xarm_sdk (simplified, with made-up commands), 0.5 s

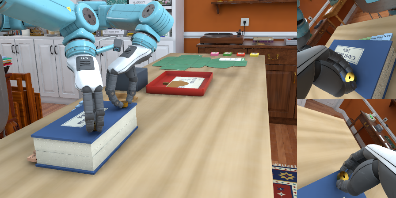R 553 -87 88, 0 0 -100, 48 -88 0, 17, tips 16 31 124, 24 63 125, 6 64 125. L 558 73 91, 0 -1 -100, 51 86 -1, 18, tips 15 -31 124, 24 -64 125, 7 -64 125. Base. Camera 835 -640 309, -27 92 -27, 96 28 -2
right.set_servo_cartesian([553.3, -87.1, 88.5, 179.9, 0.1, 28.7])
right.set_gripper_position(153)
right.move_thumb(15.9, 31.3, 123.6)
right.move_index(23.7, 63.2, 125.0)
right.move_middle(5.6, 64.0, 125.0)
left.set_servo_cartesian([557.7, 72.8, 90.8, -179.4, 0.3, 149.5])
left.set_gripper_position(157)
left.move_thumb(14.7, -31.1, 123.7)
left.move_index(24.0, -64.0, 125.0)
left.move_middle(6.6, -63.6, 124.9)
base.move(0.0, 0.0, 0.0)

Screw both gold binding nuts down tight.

right.set_servo_cartesian([552.3, -87.2, 88.4, 179.9, 0.1, 22.7])
right.set_gripper_position(165)
right.move_thumb(15.9, 30.1, 123.7)
right.move_index(23.7, 64.3, 125.0)
right.move_middle(5.7, 65.0, 125.1)
left.set_servo_cartesian([556.6, 73.8, 89.8, -179.8, 0.0, 143.0])
left.set_gripper_position(166)
left.move_thumb(15.0, -29.8, 123.8)
left.move_index(23.8, -65.1, 124.8)
left.move_middle(6.6, -64.8, 124.8)
base.move(-0.1, 0.2, 0.0)
